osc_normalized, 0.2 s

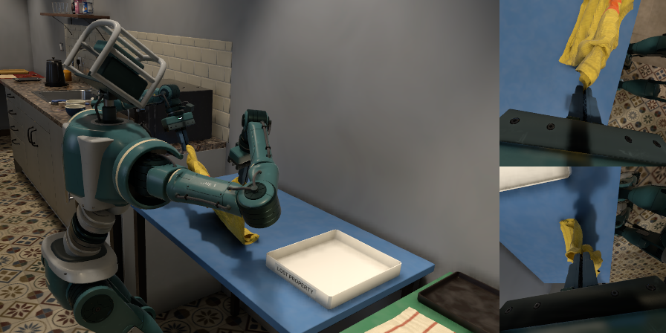R 345 -221 1066, 12 36 -93, -99 -4 -15, 3. L 381 187 1059, 13 -35 -93, -99 -2 -13, 3. Base. Camera -413 -1198 1507, 59 74 -31, 79 -61 5

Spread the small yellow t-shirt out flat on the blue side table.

[-0.058, -0.010, 0.152, 0.152, -0.030, -0.008, 0.95, -0.098, 0.012, 0.157, -0.138, -0.051, -0.055, 0.98, 0.000, 0.000, 0.000]
